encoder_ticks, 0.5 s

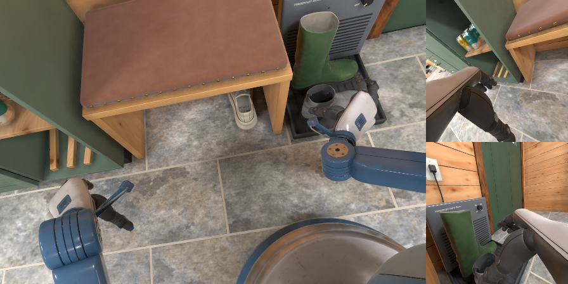R joints -33 26 -10 110 125 89 -24, 359 -568 280, 57 -51 -64, -40 -86 32, 136, tips 21 -17 175, 30 150 176, 5 150 177, -17 151 172, -40 148 145. L joints 17 19 -33 114 5 -87 37, 664 110 418, 0 0 -100, -100 0 0, 136, tips 21 15 175, 30 -148 177, 6 -149 178, -18 -150 173, -40 -147 146. Torso joints 24. Camera 284 -25 1112, 34 -21 -92, -79 -60 -15
1673,2344,1929,3301,3473,3065,1776,136,21,-17,175,30,150,176,5,150,177,-17,151,172,-40,148,145,2242,2269,1673,3349,2100,1060,2474,136,21,15,175,30,-148,177,6,-149,178,-18,-150,173,-40,-147,146,24

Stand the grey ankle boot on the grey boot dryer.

done
